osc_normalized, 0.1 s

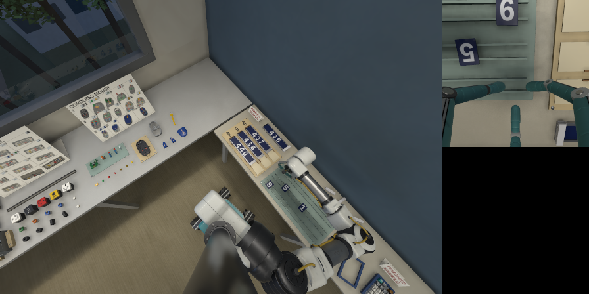R 494 -72 57, 6 0 -100, 65 76 4, 38, tips 0 -25 200, 22 13 199, -22 13 199. Base. Camera 20 32 1144, 26 25 -93, 69 -72 0

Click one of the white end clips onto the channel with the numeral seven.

[0.027, -0.069, -0.008, 0.001, -0.005, -0.050, 0.56, 0.000, 0.000, 0.000, 0.000, 0.000, 0.000, 0.000, 0.000, 0.000, 0.000, 0.000, 0.000]
